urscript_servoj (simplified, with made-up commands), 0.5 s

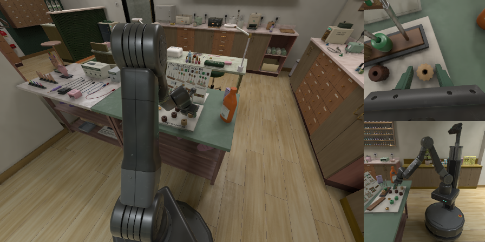R joints 39 38 98 -38 20 -122, 439 -438 34, 22 -45 -87, -90 -44 0, 49. Torso joints 236. Base. Head -32 43. Camera -98 -45 594, 62 -38 -68, -52 -85 0
servoj([0.6869, 0.6691, 1.7109, -0.6630, 0.3485, -2.1293])
rq_move(141)
set_torso([0.236])
set_base([0.000, 0.000, 0.0000])
set_head([-0.5500, 0.7503])

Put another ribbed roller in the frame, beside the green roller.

servoj([0.6879, 0.6684, 1.7124, -0.6609, 0.3453, -2.1308])
rq_move(202)
set_base([0.000, 0.000, 0.0001])
set_head([-0.5477, 0.7511])
